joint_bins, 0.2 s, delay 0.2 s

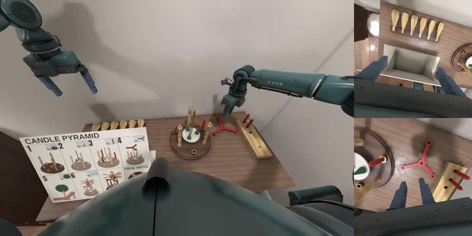R joints 88 54 -102 88 -91 77 5, 502 -321 167, 0 -1 -100, 49 -87 1, 28. L joints 121 49 -115 87 110 -91 34, 498 301 359, -1 0 -100, 0 -100 0, 110. Torso joints 438. Base. Head -7 48. Camera 108 -10 604, 66 -8 -74, -12 -99 0

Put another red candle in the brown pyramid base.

122 138 130 109 132 126 101 83 128 128 128 128 128 128 128 255 128 128 128 128 128 128
